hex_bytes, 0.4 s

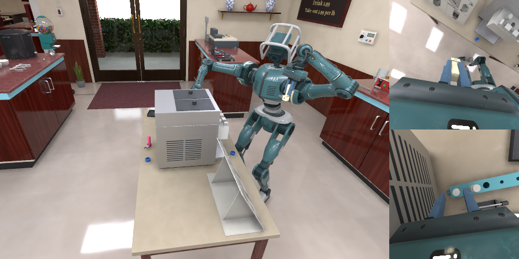R -53 781 1511, -41 91 -6, -15 -1 99, 42. L 501 419 1098, -15 99 -6, -43 -1 90, 13. Base. Camera 944, 2 52 86, 100 -3 0

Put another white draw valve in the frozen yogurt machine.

77180B9BF80D8178059F0800800800800800800FF6800800800
